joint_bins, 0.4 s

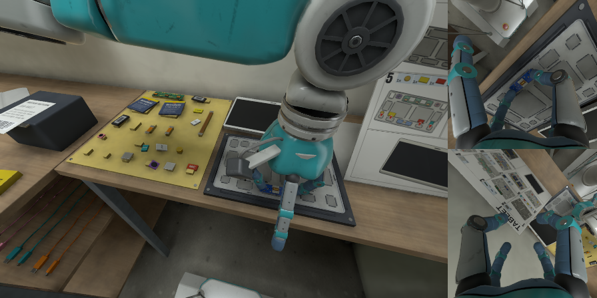R joints 117 52 -85 98 110 -102 -23, 441 -182 382, 10 -26 -96, 1 97 -26, 60, tips 0 -37 123, 36 0 123, 0 36 123, -36 0 123. L joints 67 11 -79 95 64 -88 6, 320 -34 19, 0 0 -100, 0 100 0, 36, tips 0 25 123, 87 0 115, 0 -25 122, -87 0 115. Torso joints 430. Base. Head 13 46. Camera 156 18 259, 68 16 -72, 22 -97 0

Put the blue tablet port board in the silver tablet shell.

128 128 128 128 128 128 128 121 128 128 128 128 128 128 128 128 128 128 128 128 128 128 128 128 128 128 128 76 128 131 129 133 128 124 128 124 130 123 128 124 128 128 128 128 128 128
